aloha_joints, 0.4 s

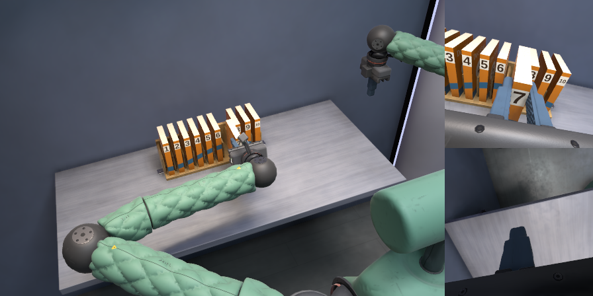R joints 105 56 -89 97 99 -102 -48, 787 -375 182, 0 0 -100, -100 1 0, 0. L joints 98 53 -95 137 15 -82 -89, 730 158 179, 98 -1 -20, -1 -100 0, 20. Torso joints 453. Base. Camera -266 480 1067, 73 -20 -66, -32 -94 -8
[1.702, 0.924, -1.657, 2.383, 0.261, -1.440, -1.555, 0.18, 1.826, 0.984, -1.553, 1.695, 1.736, -1.773, -0.831, 0.00, 0.453, 0.000, 0.000, 0.000]

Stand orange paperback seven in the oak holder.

[1.671, 0.880, -1.671, 2.226, 0.227, -1.335, -1.555, 0.13, 1.826, 0.984, -1.553, 1.695, 1.736, -1.773, -0.831, 0.00, 0.453, 0.000, 0.000, -0.001]
